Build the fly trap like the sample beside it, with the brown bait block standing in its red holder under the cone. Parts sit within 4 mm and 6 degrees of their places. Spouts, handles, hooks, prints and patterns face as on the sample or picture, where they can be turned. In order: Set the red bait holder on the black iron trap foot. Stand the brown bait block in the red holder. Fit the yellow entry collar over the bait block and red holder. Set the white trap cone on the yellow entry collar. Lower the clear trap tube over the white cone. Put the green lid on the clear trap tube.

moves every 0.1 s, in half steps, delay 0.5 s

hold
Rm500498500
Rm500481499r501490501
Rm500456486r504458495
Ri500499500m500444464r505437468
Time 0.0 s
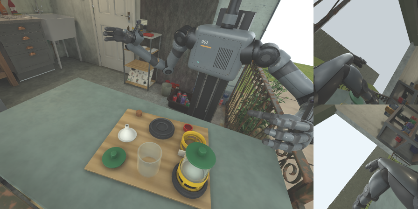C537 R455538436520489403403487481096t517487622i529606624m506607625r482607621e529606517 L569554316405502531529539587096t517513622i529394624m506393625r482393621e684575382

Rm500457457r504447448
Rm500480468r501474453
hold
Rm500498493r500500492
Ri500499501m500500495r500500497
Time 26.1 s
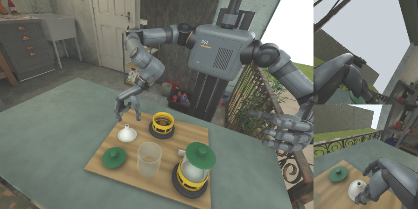C537 R477598355508590457400509500039t517503624i526573625m506544575r487541567e471546461 L569554316405502531529539587096t517513622i529394624m506393625r482393621e684575382

Rt500503500i499493499m500499498r500500498
Rt499500500i500500499m500499500r500500501
R500508497t500502500i500501500r500500501
R501518496t500504500i500504501m500500501r500500501
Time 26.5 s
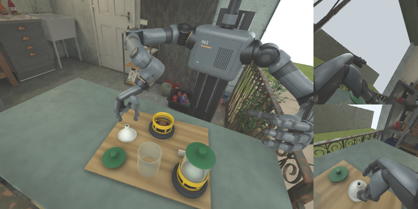C537 R477598355508590457400509500028t517514624i526572625m506544575r487540567e471546461 L569554316405502531529539587096t517513622i529394624m506393625r482393621e684575382

R501524493500502500500
R500526492i500501500
R500524492
R500518492t500502500i500497500
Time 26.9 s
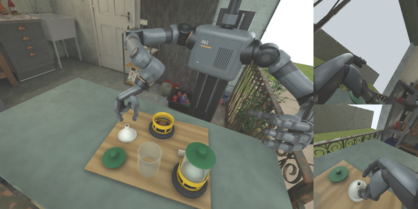C537 R477598355508590457400509500022t517517624i526569624m506543574r487540567e471546461 L569554316405502531529539587096t517513622i529394624m506393625r482393621e684575382

R500512494t500505500i500495500
R500506497t500505500
R500502500t500505500i500494500
Rt500505500i500495500
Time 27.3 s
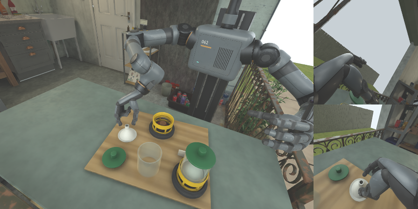C537 R477603353508590457400509501020t517521624i526572625m506543575r487540567e472548459 L569554316405502531529539587096t517513622i529394624m506393625r482393621e684575382

Rt500504500i500495500
Rt500504500i500494500
Rt500505500i500494500
Rt500505500i500494500
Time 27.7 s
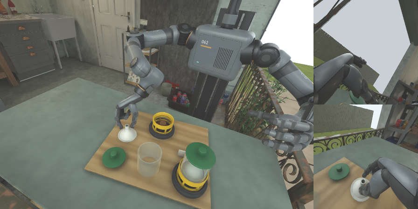C537 R477605352508590457400509501014t517525624i525567625m506543575r487540567e473550458 L569554316405502531529539587096t517513622i529394624m506393625r482393621e684575382

Rt500502499i500497499
Rt500505498i499494497m500500499r500500498
Rt501509497i499490496m500500497r500500497
Rt501511497i499490496
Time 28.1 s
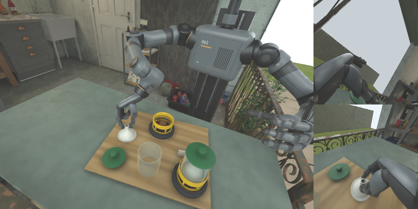C537 R477605352508590457400509501006t517530624i525561625m506543575r487540567e472550458 L569554316405502531529539587096t517513622i529394624m506393625r482393621e684575382

Rt502511497m500500497r500500497
R500488500m500500497r500500497
R501474501m500500497r500500497
R506452503499498499500m500500497r500500497
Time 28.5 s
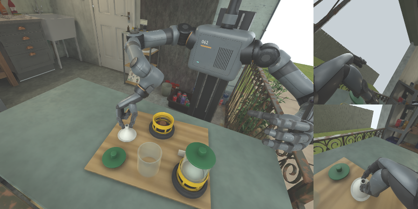C537 R477605352508590457400509501004t516531623i525558625m506544575r487540566e472550458 L569554316405502531529539587096t517513622i529394624m506393625r482393621e684575382

R514434505499496499500
R533428511500496500500t503510498m500500497r500500497
R555432517501496501500
R573448523501496499500
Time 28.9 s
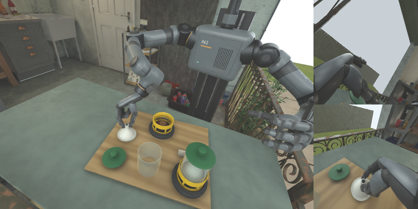C537 R477603352508590457400509501003t515532623i524558625m506544571r487540562e472549458 L569554316405502531529539587096t517513622i529394624m506393625r482393621e684575382

R584466527501496499500t504510497m500500497r500501498
R589484529500496500500
R589494529
R584500527500498500500i499490496m500501499r500502499
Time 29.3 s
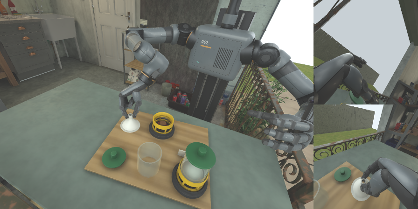C537 R482590354509590456400509498003t515532623i524558625m506544567r487540559e471544459 L569554316405502531529539587096t517513622i529394624m506393625r482393621e684575382

R572506522501496499500
R549512514
R523514507500498500500
R507512504500498500500
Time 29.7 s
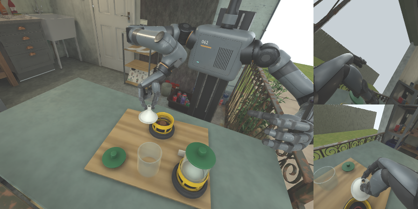C537 R501584360510590457401509495003t516532623i525558625m506544564r487541557e472541457 L569554316405502531529539587096t517513622i529394624m506393625r482393621e684575382

hold
R500502500
hold
hold
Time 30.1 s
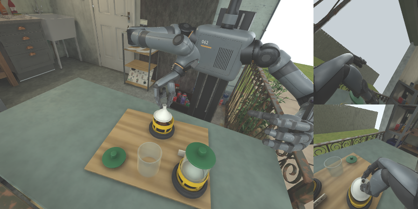C537 R513585364511590457401510494003t516532623i525558624m506545563r486543556e474542452 L569554316405502531529539587096t517513622i529394624m506393625r482393621e684575382

hold
R500504500
R499508499503500500500
R500510497
R501510499
R500510500e503514500
R500510500e501514501
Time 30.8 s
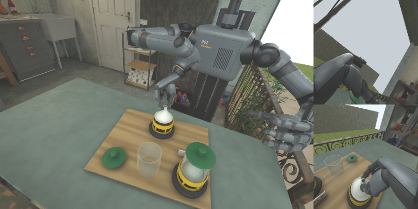C537 R514586364512590457401510493003t516532623i525558624m506545563r486543556e474543452 L569554316405502531529539587096t517513622i529394624m506393625r482393621e684575382

R500510500e499506501
R500512500
R500510500
R500510500
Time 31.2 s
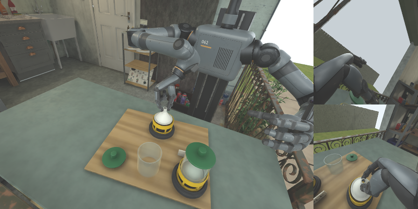C537 R514588364512590458401510493003t516532623i525558624m506545564r486543556e474543451 L569554316405502531529539587096t517513622i529394624m506393625r482393621e684575382

hold
hold
hold
R500502500t502506499i499494498
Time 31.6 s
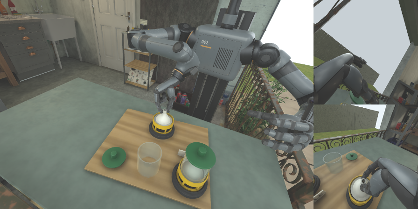C537 R514591364512590458401510493003t516532623i525558624m506545564r486543556e474546451 L569554316405502531529539587096t517513622i529394624m506393625r482393621e684575382

Rt500501500i500499500
Rt500499500i500501500
Rt500499500i500502500
Rt500498500i500502500
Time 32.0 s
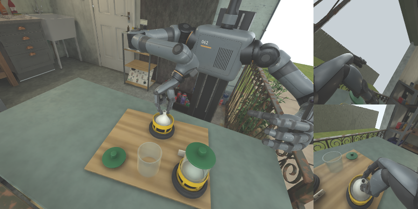C537 R514592364512590458401510493003t516532623i525558624m506545564r486543556e475546451 L569554316405502531529539587096t517513622i529394624m506393625r482393621e684575382

Rt500497500i500502500
R499498501t501493500i501508500m500499503r500499503
R500494503t500488500i501513500m500499507r500498506
R501486501t501484500i502517500m500499508r500498507
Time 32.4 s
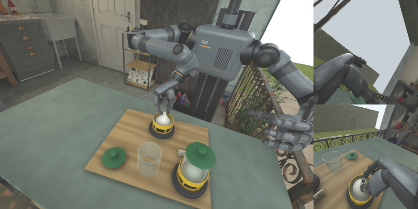C537 R514592364512590458401510493005t516531624i525560625m506545564r486543556e475546451 L569554316405502531529539587096t517513622i529394624m506393625r482393621e684575382

R500480497t500482500i502519500m500500506r500498506
R497474489499498501500t500481500i502519500m500500505r500499505
R492470476499494501500t500481500i502518500
R485478454499494501500t500482499i501516500
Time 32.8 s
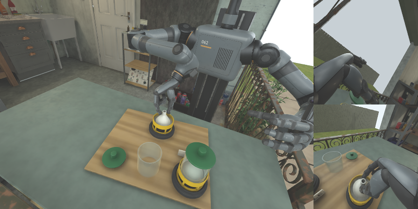C537 R514592364512590458401510493010t516527624i525563625m506544564r486543557e474546451 L569554316405502531529539587096t517513622i529394624m506393625r482393621e684575382

R480490436499494504500i501511500
R476498425
R475500421499496501500
R473504422499496501500i500501500
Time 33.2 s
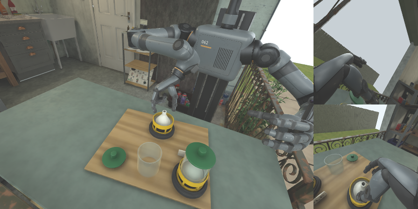C537 R514589363512590458401509492040t517508624i527585625m506543572r487540565e474544451 L569554316405502531529539587096t517513622i529394624m506393625r482393621e684575382

R475506423497496503500
R475508423497496503500
R478510426497496503500
R481512437497496503500
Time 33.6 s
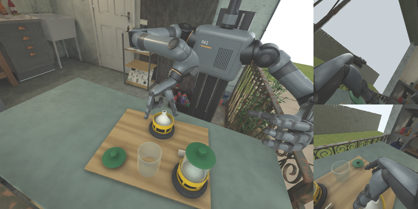C537 R509586348512590458401507488066t517490623i529601625m506543574r487540566e477543445 L569554316405502531529539587096t517513622i529394624m506393625r482393621e684575382

R486514450497494503500
R491514471
R498514487
R500510494
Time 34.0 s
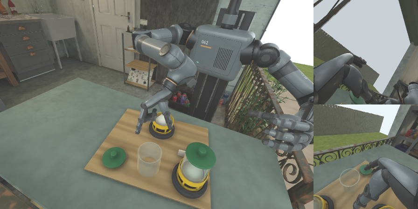C537 R504587333512590458401506485067t517490623i529602625m506543574r487540566e483543437 L569554316405502531529539587096t517513622i529394624m506393625r482393621e684575382

R501504499499498501500
R500500500
R500500500
hold
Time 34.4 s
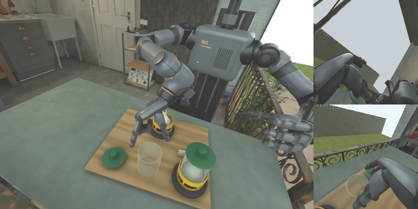C537 R501590322512590458402504482067t517490623i529603625m506543574r487540566e488544431 L569554316405502531529539587096t517513622i529394624m506393625r482393621e684575382

hold
hold
R500510497
R501520493499502499500
R501526490
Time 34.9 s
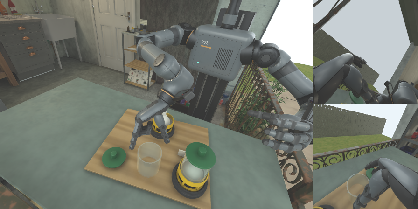C537 R501591322511590457402503481067t517490623i529603625m506543574r487540566e488544431 L569554316405502531529539587096t517513622i529394624m506393625r482393621e684575382

R501526490
R502522491
R501518493t500506501i499496500
R501512496t500511501i499490500e507512495
Rt500514501i499487500
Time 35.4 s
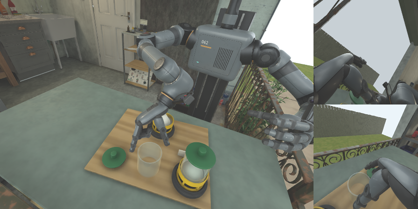C537 R501594321511589457402504482067t517490623i529603625m506543574r487540566e489545430 L569554316405502531529539587096t517513622i529394624m506393625r482393621e684575382

Rt500511500i499488500
Rt500504500i499494500
Ri500496501
Rt501508501i499492501m500500497r500500498
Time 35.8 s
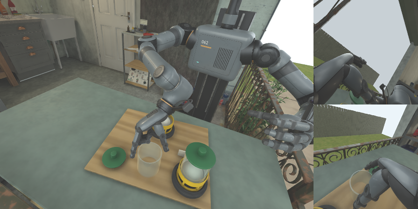C537 R502598319511589457402504482062t517493623i528600625m506543574r487540566e491547428 L569554316405502531529539587096t517513622i529394624m506393625r482393621e684575382

Rt501512502i499489501r500500497
Rm500500497
Rt502513501i499487500m500500497r500500497
R500500500m500500497r500500497
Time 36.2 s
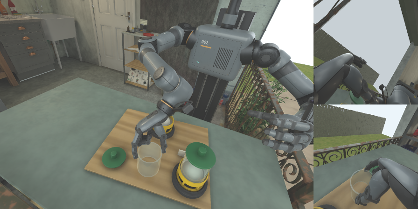C537 R502599319511589457402504482051t516500623i528591625m506543574r487540566e491549428 L569554316405502531529539587096t517513622i529394624m506393625r482393621e684575382

Rt502512500m500500497
Ri499488500m500500497r500500497
R500496500
R499482501t502513501m500500497r500501497
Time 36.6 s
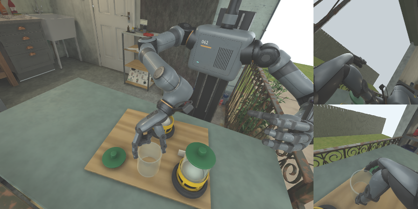C537 R502599318511589457402504482050t516501624i528591625m506543571r487540563e491549428 L569554316405502531529539587096t517513622i529394624m506393625r482393621e684575382

R500464506
R505442515
R510428531500502500500m500501498r500501499
R514422553500504500500
R519428571
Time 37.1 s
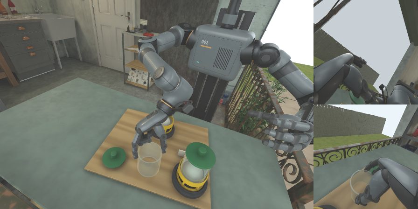C537 R502598318511589457402504482050t516501624i528590625m506543567r487540559e491548428 L569554316405502531529539587096t517513622i529394624m506393625r482393621e684575382

R521438584501502501500e464478543
R525446589501502501500
R526452593501504499500
R526460593
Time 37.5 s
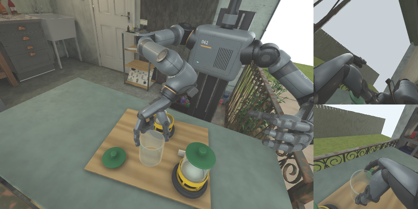C537 R503585323511589456402504483050t516501624i528590625m506544564r487542557e488543430 L569554315405502531529539587096t517513622i529394624m506393625r482393621e684575382

R526480596501504499500
R526506593
R519538568503504500500
R509560541
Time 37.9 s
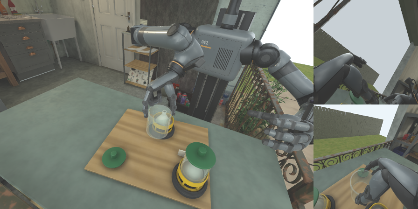C537 R508572341510589456401503484050t516501624i528590625m506544564r487542557e481538439 L569554316405502531529539587096t517513622i529394624m506393625r482393621e684575382

R504554517
R503536505
R501518501
hold
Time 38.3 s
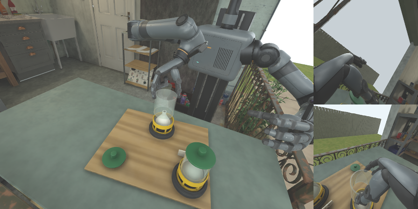C537 R513570361509589455401503487050t516501624i528590625m506544564r487542557e475535449 L569554316405502531529539587096t517513622i529394624m506393625r482393621e684575382

R500502500
hold
hold
hold
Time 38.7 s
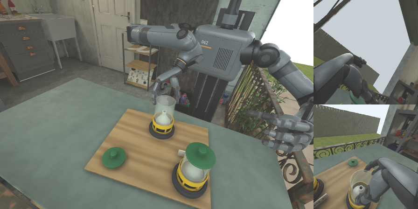C537 R514580364508590456401503488050t516501624i528590625m506544564r487542557e474539452 L569554315405502531529539587096t517513622i529394624m506393625r482393621e684575382

hold
R501502499
R503506497
R501510499
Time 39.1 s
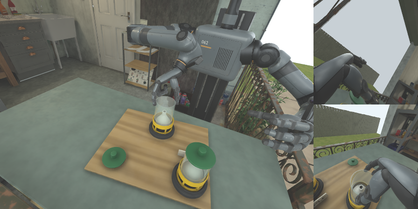C537 R514581364509590457401504488050t516501624i528590625m506544564r487542557e474539452 L569554316405502531529539587096t517513622i529394624m506393625r482393621e684575382

R500510500
R500510500
R500510500
R499510501
R500508503
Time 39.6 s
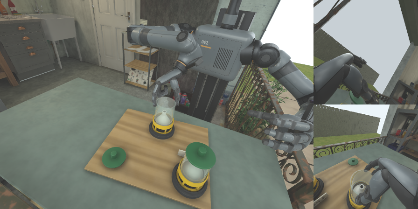C537 R515582364509590457401504488050t516501624i528590625m506544564r487542557e474540451 L569554316405502531529539587096t517513622i529394624m506393625r482393621e684575382

hold
R500502500t503513501r500501499
hold
hold
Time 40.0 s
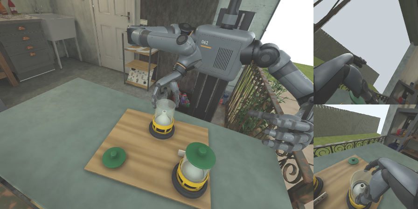C537 R514584364509590457401504488050t516501624i528590625m506544564r487542557e474541451 L569554316405502531529539587096t517513622i529394624m506393625r482393621e684575382

Rt502510501i499491501
R501500501t500503500i499497500
Rt499500500i500501500
R500502500t499498500i500501500
